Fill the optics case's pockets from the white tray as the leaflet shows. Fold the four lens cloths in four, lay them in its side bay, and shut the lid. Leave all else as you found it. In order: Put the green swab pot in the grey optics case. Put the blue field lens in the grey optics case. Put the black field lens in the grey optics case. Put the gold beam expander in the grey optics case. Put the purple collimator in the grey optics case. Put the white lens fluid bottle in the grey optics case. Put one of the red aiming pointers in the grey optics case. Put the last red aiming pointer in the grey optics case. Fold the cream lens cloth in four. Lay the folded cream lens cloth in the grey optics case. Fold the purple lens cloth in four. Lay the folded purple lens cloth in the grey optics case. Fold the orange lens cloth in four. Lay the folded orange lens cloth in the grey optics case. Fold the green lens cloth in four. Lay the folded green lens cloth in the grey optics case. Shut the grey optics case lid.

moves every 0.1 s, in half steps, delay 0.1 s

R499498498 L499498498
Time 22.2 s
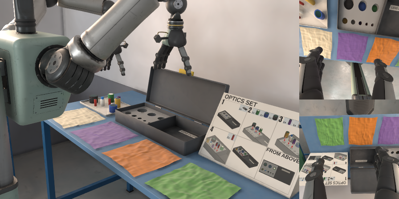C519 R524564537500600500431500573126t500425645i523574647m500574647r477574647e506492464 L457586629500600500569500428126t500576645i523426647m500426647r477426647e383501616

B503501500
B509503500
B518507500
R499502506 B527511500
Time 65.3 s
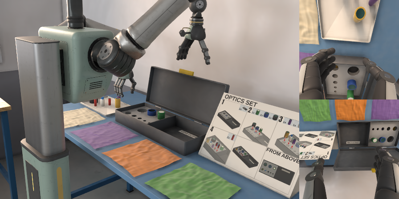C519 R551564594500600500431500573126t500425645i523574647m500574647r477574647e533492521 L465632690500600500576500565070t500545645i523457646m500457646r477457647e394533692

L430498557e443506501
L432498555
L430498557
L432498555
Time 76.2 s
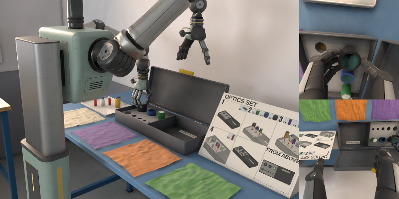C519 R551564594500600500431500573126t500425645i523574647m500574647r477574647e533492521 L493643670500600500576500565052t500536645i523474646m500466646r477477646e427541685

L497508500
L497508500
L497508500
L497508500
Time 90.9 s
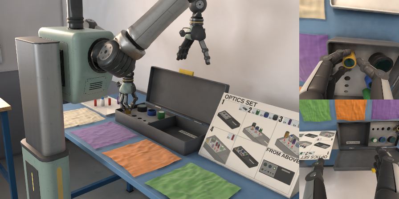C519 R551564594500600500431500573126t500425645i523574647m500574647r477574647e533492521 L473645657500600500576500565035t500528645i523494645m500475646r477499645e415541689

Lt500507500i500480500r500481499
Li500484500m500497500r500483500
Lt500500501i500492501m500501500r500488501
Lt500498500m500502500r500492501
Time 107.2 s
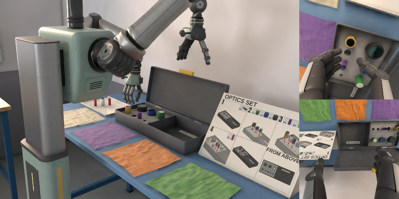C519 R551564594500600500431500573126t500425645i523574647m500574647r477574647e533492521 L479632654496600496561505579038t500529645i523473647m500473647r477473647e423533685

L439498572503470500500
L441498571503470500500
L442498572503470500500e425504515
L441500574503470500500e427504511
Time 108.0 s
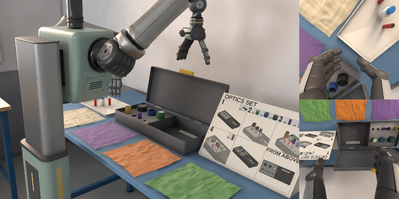C519 R551564594500600500431500573126t500425645i523574647m500574647r477574647e533492521 L454632687498600497520503598038t500529645i523473647m500473647r477473647e388536692

L441498571503470500500
L443498570504470499500
L443498570504470499500
L443500570503472500500e462508494
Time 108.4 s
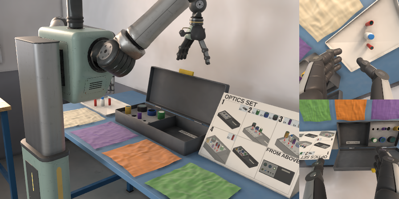C519 R551564594500600500431500573126t500425645i523574647m500574647r477574647e533492521 L440632705500600499494501600038t500529645i523473647m500473647r477473647e371540691

L446502567503472500500e472504494
L451506561503472500500e479508496
L468524540502482499500e492510499
L483542521e502516503
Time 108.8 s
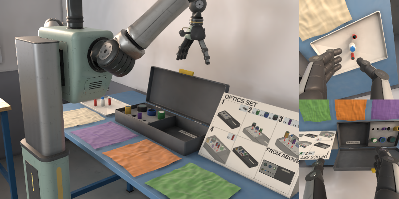C519 R551564594500600500431500573126t500425645i523574647m500574647r477574647e533492521 L430635718500600500475501597038t500529645i523473647m500473647r477473647e366541690

L494540505501498502500e509518505
L498530497e511510504
L500514497
hold
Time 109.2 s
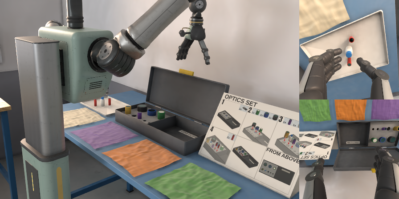C519 R551564594500600500431500573126t500425645i523574647m500574647r477574647e533492521 L429642719500600500474500597038t500529645i523473647m500473647r477473647e367544690

L500496497
L499498496
L500500497
L500508497
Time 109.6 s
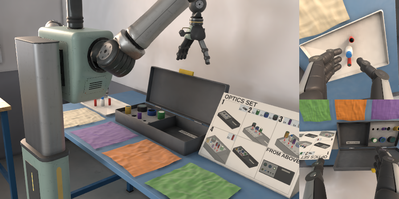C519 R551564594500600500431500573126t500425645i523574647m500574647r477574647e533492521 L429642719500600500474500597038t500529645i523473647m500473647r477473647e367544690

L500518497
L500530497
L500536497
L500536497
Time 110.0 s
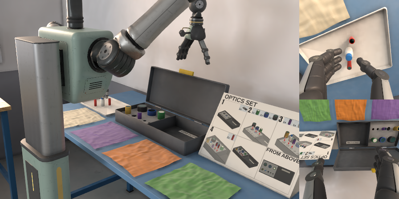C519 R551564594500600500431500573126t500425645i523574647m500574647r477574647e533492521 L429649719500600500475500597038t500529645i523473647m500473647r477473647e368546691

L498532497
L498524497
L500514497
L500506497
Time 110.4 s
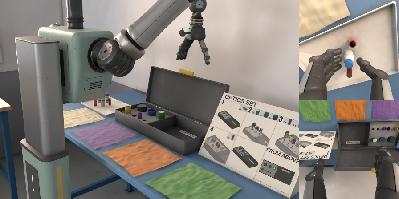C519 R551564594500600500431500573126t500425645i523574647m500574647r477574647e533492521 L429655719500600500475500597038t500529645i523473647m500473647r477473647e370549692

hold
hold
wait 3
L501498494
hold
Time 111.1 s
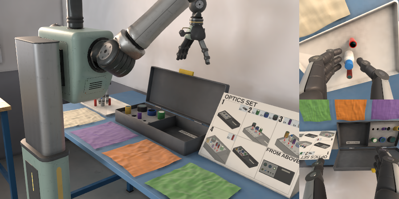C519 R551564594500600500431500573126t500425645i523574647m500574647r477574647e533492521 L429655719500600500475500597038t500529645i523473647m500473647r477473647e370549692

hold
L500496497
hold
Lt500498500i500502500m500502500r500502500
L500498500i500501500r500501500
L497498502t500495498i500503499m500503499r500502499
L498498501t500497500i500503500m500503500r500502500
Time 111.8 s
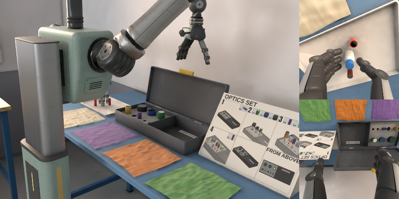C519 R551564594500600500431500573126t500425645i523574647m500574647r477574647e533492521 L429655719500600500475500597036t500528645i523474647m500474647r477474646e370549692

Lt500495500i500505500m500505500r500504500
Lm500505500
Lt500496500i500505500m500505500r500504500
Lt500496500i500504500m500504500r500504500
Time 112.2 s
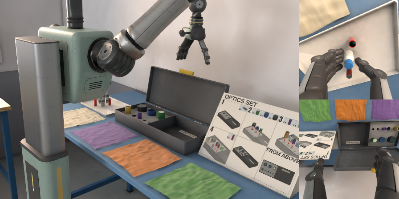C519 R551564594500600500431500573126t500425645i523574647m500574647r477574647e533492521 L429655720500600500475500597026t500523645i523479647m500479647r477477646e370549692

Lt500500501m500501500r500504500
Lt500499500i500501500m500502500r500499500
Lt500495498i500501499m500503498r500500499
Lt500491497i500503499m500505498r500502499
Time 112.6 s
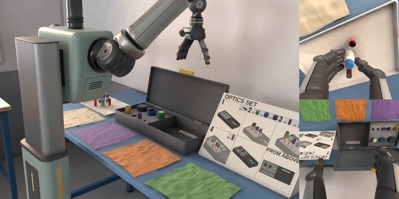C519 R551564594500600500431500573126t500425645i523574647m500574647r477574647e533492521 L429655720500600500475500597024t500522645i523482646m500480647r477481646e370549692

Lt500490497m500506498
Li500503499m500507498r500503499
Lm500509498r500503500
Li500502500
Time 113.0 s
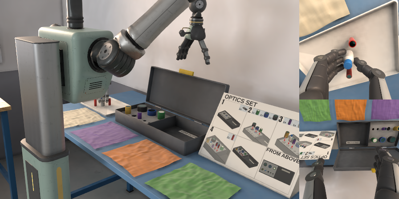C519 R551564594500600500431500573126t500425645i523574647m500574647r477574647e533492521 L429655720500600500475500597022t500518644i523485645m500479647r477483645e370549692

Lm500510497
Lm500511497r500501500
hold
L499496498t500495499m500509498
L499488498t500496499m500508498
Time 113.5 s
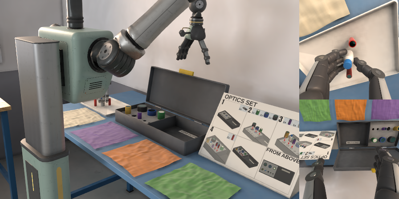C519 R551564594500600500431500573126t500425645i523574647m500574647r477574647e533492521 L429655720500600500475500597022t500518644i523486645m500479647r477484645e370549692

L499474498r500499500
L500456497t500496499i500499500
L500438497t500497499m500507498
L500426497
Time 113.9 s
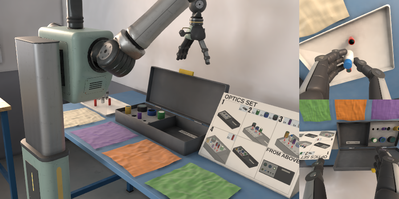C519 R551564594500600500431500573126t500425645i523574647m500574647r477574647e533492521 L429646720500600500475500597022t500519645i523486645m500479647r477484645e367546691

L502420493500502500500m500508498
L514430479500508500500m500509498
L526450465500514500500
L541472445498524501500
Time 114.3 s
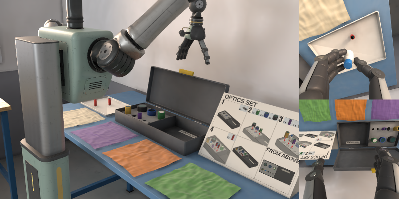C519 R551564594500600500431500573126t500425645i523574647m500574647r477574647e533492521 L432632716500600500480500598022t500519645i523486645m500480647r477484645e366542690

L550492431498530501500e539484508
L554498426498532501500e545486509
L554498426497532500500e546484507
L555498424497532500500e559474505
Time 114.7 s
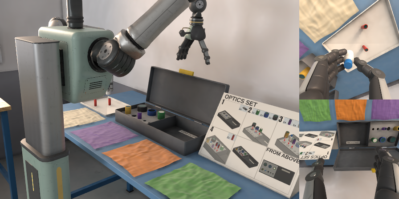C519 R551564594500600500431500573126t500425645i523574647m500574647r477574647e533492521 L443631701499600499504501600022t500519645i523486645m500480647r477484645e374538691

L554498426497532500500e565472503
L554498426498532501500e565480503
L552498427497532500500e564488501
L554498426497532500500
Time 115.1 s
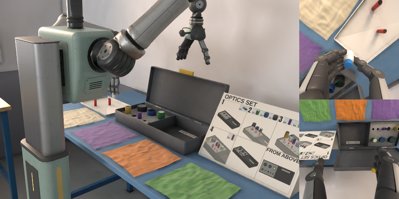C519 R551564594500600500431500573126t500425645i523574647m500574647r477574647e533492521 L455631685498600498528502596022t500519645i523486645m500480647r477484645e388534692

L553498428497532500500
L553498428497532500500
L554498426497532500500
L554498426500532500500e581490483
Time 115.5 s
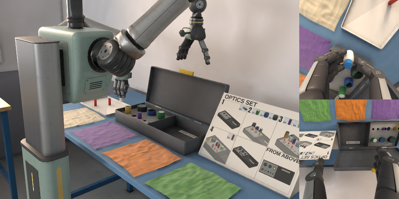C519 R551564594500600500431500573126t500425645i523574647m500574647r477574647e533492521 L466631671497600497548504588022t500519645i523486645m500480647r477484645e399532691

L552498427500532500500e580488479
L552498427497532500500e579490474
L550500431497530500500e576498474
L540510444497526500500
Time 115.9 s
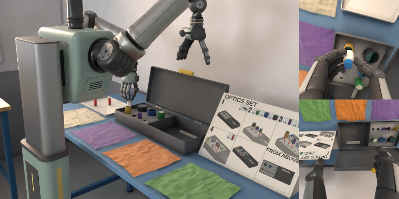C519 R552564594500600500431500573126t500425645i523574647m500574647r477574647e533492521 L479631654496600497570505572022t500519645i523486645m500480647r477484645e421530685

L528522458497518500500
L514536476499510498500
L502544493
L497538500
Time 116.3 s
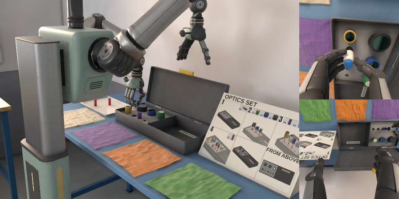C519 R552564594500600500431500573126t500425645i523574647m500574647r477574647e533492521 L483638648496600497576506565022t500519645i523486645m500480647r477484645e428535683

L497526502
L497512500
hold
hold
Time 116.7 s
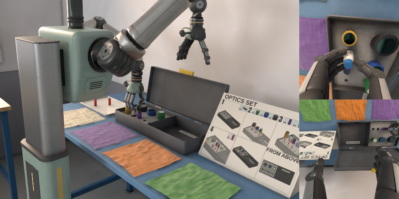C519 R552564594500600500431500573126t500425645i523574647m500574647r477574647e533492521 L483642648496600497576505565022t500519645i523486645m500480647r477484645e429537683

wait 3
L497500500
L497500502
hold
L497498500
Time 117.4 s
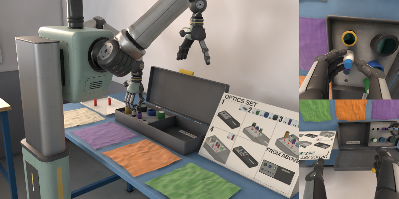C519 R552564594500600500431500573126t500425645i523574647m500574647r477574647e533492521 L483642648496600496576505565022t500519645i523486645m500480647r477484645e429537683

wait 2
L498500497
L498502497
L496504495
L496504495
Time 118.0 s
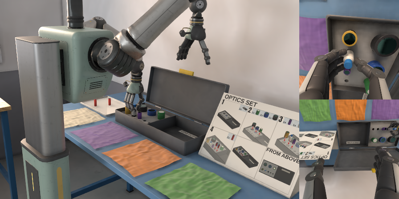C519 R552564594500600500431500573126t500425645i523574647m500574647r477574647e533492521 L483643648496600497576505565022t500519645i523486645m500480647r477484645e429538683

hold
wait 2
L499500498
L499500496
L498502497
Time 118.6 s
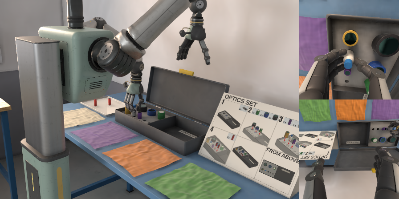C519 R552564594500600500431500573126t500425645i523574647m500574647r477574647e533492521 L483643647496600497576505565022t500519645i523486645m500480647r477484645e429538683

L499504498
L497504500
L497506500
L497508500
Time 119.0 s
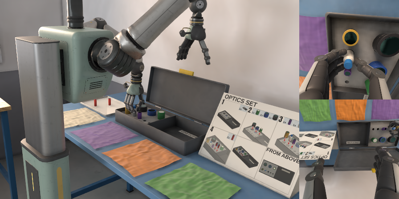C519 R552564594500600500431500573126t500425645i523574647m500574647r477574647e533492521 L483644647496600496576505565022t500519645i523486645m500480647r477484645e430539683

L497510500
L497510500
L497510500
L497508500
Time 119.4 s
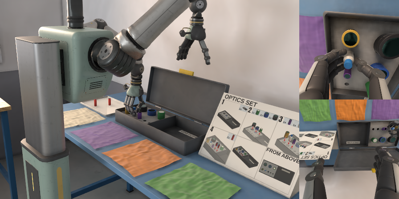C519 R552564594500600500431500573126t500425645i523574647m500574647r477574647e533492521 L483647647496600497576505565022t500519645i523486645m500480647r477484645e430540683

L499508498
hold
hold
L497500500
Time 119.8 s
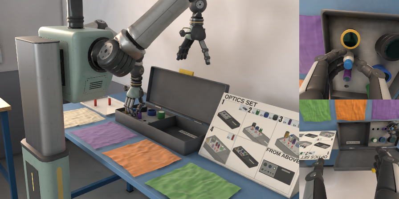C519 R552564594500600500431500573126t500425645i523574647m500574647r477574647e533492521 L483648647496600496576505565022t500519645i523486645m500480647r477484645e431541683

hold
Lt500497499m500506498
Lt500499500m500502499
Lt500501500m500499500
Li500499500r500499500
Lt500501500i500498500m500499500r500498500
Lt500501500m500499500
Lt500503500i500496500m500497500r500496500
Lt500506500i500493501m500496500r500495501
Lt500505500i500493501r500495501
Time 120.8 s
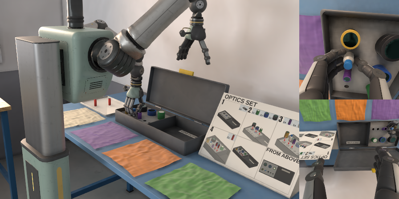C519 R552564594500600500431500573126t500425645i523574647m500574647r477574647e533492521 L483649647496600497576505565028t500522645i523483646m500477648r477481645e430542683

Lt500503500m500499499
Li500497500r500498500
Li500498500
Lr500499500
